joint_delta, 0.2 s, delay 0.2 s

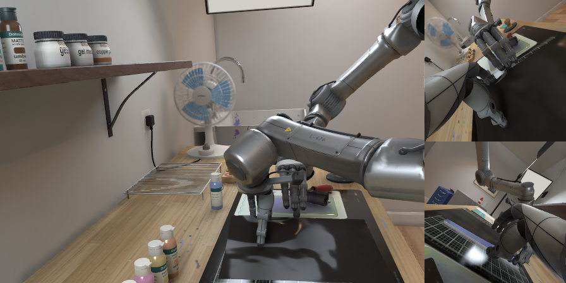R joints 43 29 -85 89 -14 19 57, 449 146 56, -4 64 -77, -5 76 64, 45, tips 14 20 135, 25 82 135, 6 81 135, -11 82 131. L joints 24 50 -37 109 83 -64 -48, 524 205 34, 1 -8 -100, -5 100 -8, 93, tips 10 3 135, 25 -105 137, 7 -106 135, -11 -105 131. Torso joints 793. Camera 445 988 406, 22 -95 -21, -97 -21 -7

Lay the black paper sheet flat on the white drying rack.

R498496500494500501497501t500500500i500500500m500501500r500501500 L496499505495513504488499t499499500i500500499m500500500r500502500
